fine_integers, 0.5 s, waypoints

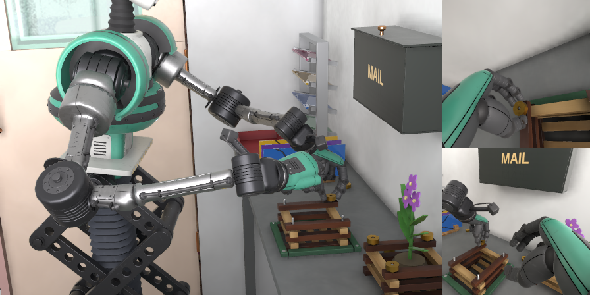R 455 -297 212, 7 70 -71, 84 34 42, 32, tips 15 23 125, 24 71 126, 6 70 125, -10 40 66, -22 39 59. L 547 -51 89, 0 0 -100, -87 -49 0, 21, tips 15 -28 124, 24 -64 125, 6 -64 125, -10 -40 66, -21 -39 59. Base. Camera 402 -1432 641, -8 95 -29, 100 7 -4
45453,-29665,21213,-13003,-23085,-10045,3241,1465,2316,12460,2390,7088,12588,609,7025,12528,-1002,4014,6599,-2155,3897,5944,54654,-5118,8898,-27098,15887,-7,2105,1490,-2829,12429,2396,-6441,12528,589,-6427,12547,-956,-3989,6638,-2143,-3879,5919,0,0,0

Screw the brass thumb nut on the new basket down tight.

45434,-29689,21216,-13000,-23084,-10055,3255,1477,2324,12461,2386,7113,12586,605,6980,12526,-1004,3996,6530,-2133,3893,5948,54582,-5117,8860,-22208,22280,88,398,1590,-3936,12178,2347,-5964,12390,588,-5903,12371,-953,-3987,6170,-1988,-3983,5409,-71,-59,-2
